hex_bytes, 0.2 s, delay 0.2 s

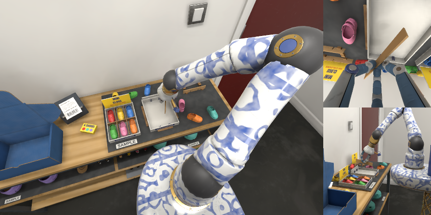R 18 630 490, -9 90 42, -99 -13 6, 0, tips 0 -10 146, 5 3 145, -6 4 146. Base. Head -17 56. Camera 733, 0 83 56, 100 0 0

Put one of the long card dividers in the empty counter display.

8BA8CF8597EF8276AEFFF800800800800800800800800800800800800800800
